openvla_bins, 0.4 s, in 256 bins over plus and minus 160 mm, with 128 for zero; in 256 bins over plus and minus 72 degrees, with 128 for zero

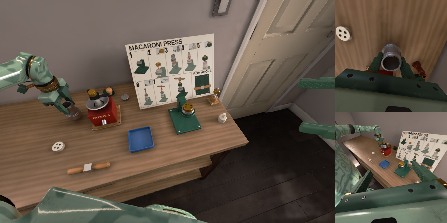R 276 -16 266, -83 -14 54, 44 -75 49, 110. L -444 -19 607, 0 61 79, -5 -79 61, 46. Base. Camera 1382, 0 -62 -78

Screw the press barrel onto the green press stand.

128 128 128 128 128 128 255 150 102 58 128 148 153 75 128 128 128
